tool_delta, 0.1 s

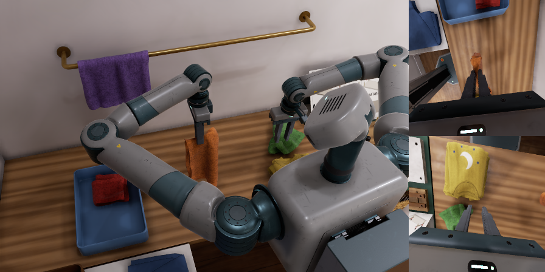R 302 1096 1011, -2 100 5, -97 0 -26, 30. L -20 976 897, 1 100 -5, -25 5 97, 8. Base. Camera 2099, 0 73 68, 100 0 0

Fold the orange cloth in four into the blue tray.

R500500500 L500500500500500500498 B500500500
